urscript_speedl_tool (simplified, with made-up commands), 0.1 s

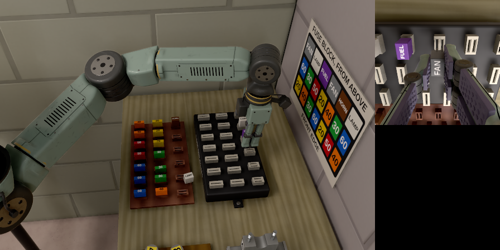R 173 717 632, -1 100 0, 10 0 -99, 16. Base. Camera 823, 0 73 69, 100 -1 0

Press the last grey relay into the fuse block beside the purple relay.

speedl(in_tool([0.024, 0.011, 0.002, 0.00, 0.00, 0.00]), a=5)
rq_move(238)
set_base([0.000, 0.000, 0.00])
